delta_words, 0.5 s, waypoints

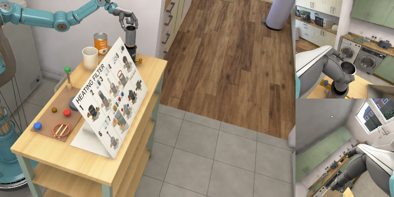R -717 600 713, 96 6 28, 29 -14 -95, 96, tips 15 -12 123, 21 106 124, 4 106 125. L -26 873 1436, 35 56 -75, -91 0 -42, 35, tips 15 -12 125, 16 -79 125, 6 -45 63. Base. Camera 1126, 6 70 71, 100 -8 0

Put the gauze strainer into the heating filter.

R right 0 L left 5 down 59 away 1 tipaway 0 close 15t501487499i501512499m500500500 B500500500
